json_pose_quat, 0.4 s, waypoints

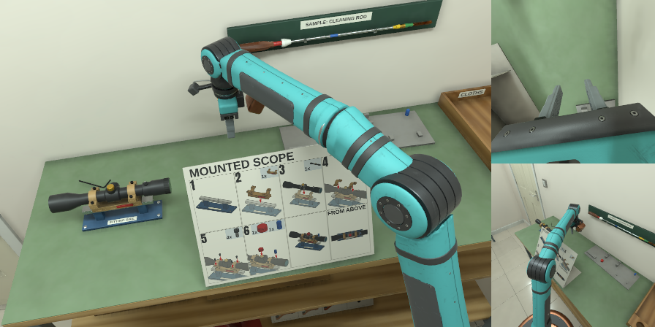R 736 407 1001, 0 1 -100, 100 -2 0, 43. Base. Camera -147 447 1757, 69 -6 -72, -15 -99 -7
{"arm": {"position": [0.736, 0.407, 1.001], "rotation": [0.003, -0.713, -0.701, -0.002], "gripper": 0.043}, "base": [0.000, 0.000, 0.000]}

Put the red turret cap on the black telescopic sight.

{"arm": {"position": [0.742, 0.244, 0.963], "rotation": [0.000, -0.661, -0.750, 0.002]}}
